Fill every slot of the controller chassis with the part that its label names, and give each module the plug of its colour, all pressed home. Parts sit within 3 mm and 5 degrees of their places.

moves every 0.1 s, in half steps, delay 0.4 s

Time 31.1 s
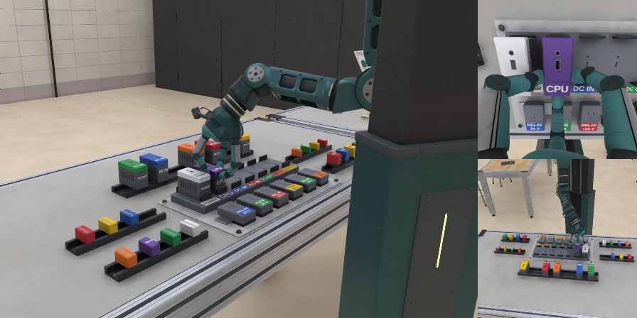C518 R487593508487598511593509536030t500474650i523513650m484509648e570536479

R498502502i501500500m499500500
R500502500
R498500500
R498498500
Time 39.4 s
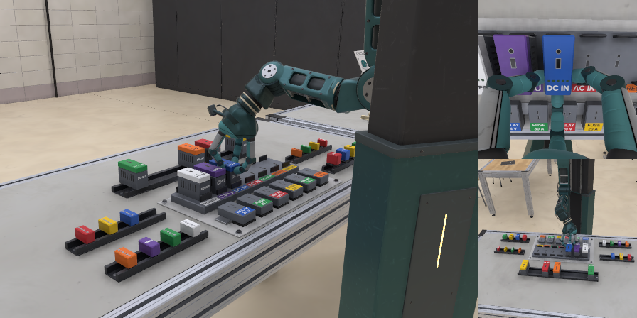C518 R496593518486598512593509536029t500475651i523514651m486508648e571535476

R498498500i500500499
R498496500
R500490498
R500484498t500497500i501501499m498501500
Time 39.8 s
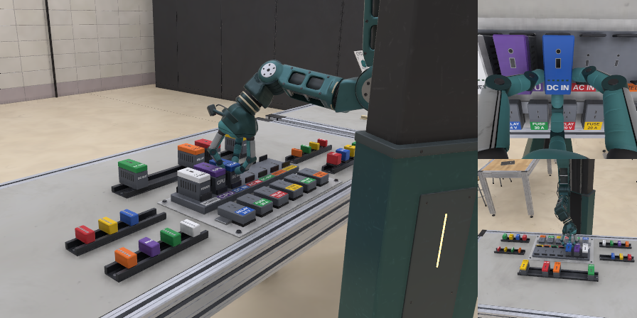C518 R496593518487599511593508536034t500473651i526515652m484509649e571536476

R500472502t500490501i506504500m489507502
R499464510i508504500m487507503
R490466537t500494501i505503501m489506503
R482476564500502500500i501501501m494504502
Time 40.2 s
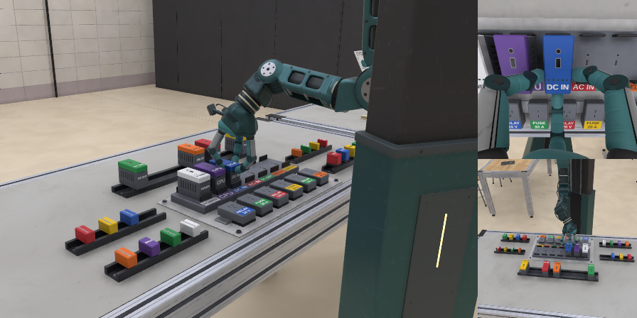C518 R496592518488599511593508536036t500472651i526515652m483510649e571536476

R476488586500502502500
R472496597502500502500t500502500m500500501
R472500601502500502500t500503500i496498499m504498499
R472500601t500514496i483490494m518489493
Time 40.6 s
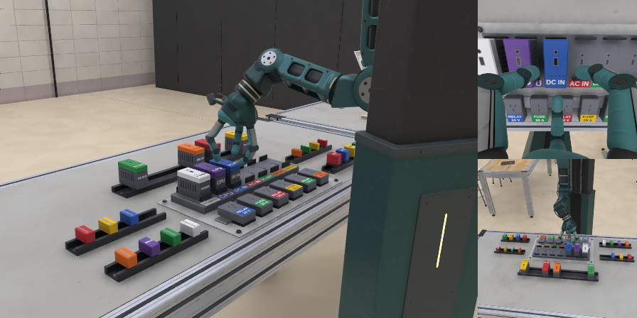C518 R496585520487599511593508536055t500463652i533519652m472516651e569536478

R472502601502502502500t500501500i499499500m502499500
R472502599t500510498i489493497m510494497
R472506597t500495502i507504503m491505503
R473510589502500502500
